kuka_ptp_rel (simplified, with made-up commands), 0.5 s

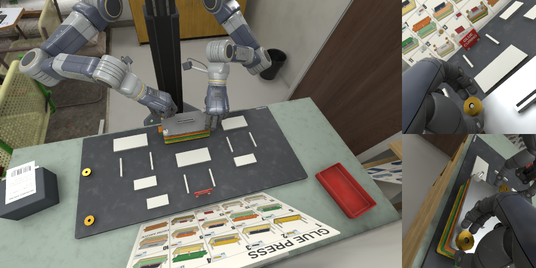R joints 48 69 -79 103 92 -73 -34, 423 -81 108, 0 0 -100, 11 99 0, 31, tips 15 23 125, 23 70 125, 7 70 125, -10 40 66, -21 39 60. L joints 36 53 -70 111 31 -86 43, 496 76 109, 5 -7 -100, -98 21 -7, 31, tips 15 -23 125, 24 -70 125, 6 -70 126, -10 -40 66, -21 -39 59. Torso joints 543. Base. Camera 870 -79 654, -51 18 -84, 25 97 5

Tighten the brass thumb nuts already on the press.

R: PTP_REL {A1 -0.05, A2 -0.08, A3 -0.07, A4 -0.12, A5 -0.08, A6 0.05, A7 -0.08}
R: GRIP(19.5)
R: SET_thumb({thumb_x -0.1, thumb_y 3.0, thumb_z -0.6})
R: SET_index({index_x 0.1, index_y -8.6, index_z 0.1})
R: SET_middle({middle_x 0.0, middle_y -8.8, middle_z 0.8})
L: PTP_REL {A1 0.04, A2 -0.01, A3 0.01, A4 -0.04, A5 0.03, A6 0.05, A7 -0.05}
L: GRIP(18.5)
L: SET_thumb({thumb_x 0.5, thumb_y -3.8, thumb_z -0.7})
L: SET_index({index_x 0.1, index_y 8.8, index_z 0.2})
L: SET_middle({middle_x 0.0, middle_y 10.7, middle_z -0.9})
